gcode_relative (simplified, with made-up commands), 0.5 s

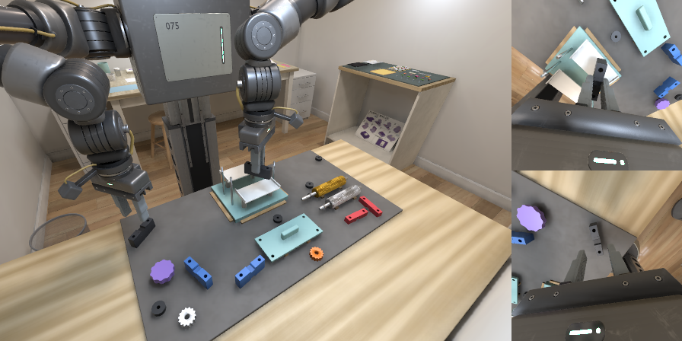R 415 -288 92, 0 0 -100, -75 -67 0, 40. L 460 16 150, 0 0 -100, 60 -80 0, 15. Base. Camera 880 -238 497, -69 41 -59, 50 87 1

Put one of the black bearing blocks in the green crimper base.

T2 G91 G1 X-41.8 Y45.4 Z13.6 A-0.2 B-0.1 C-28.2 S0.0
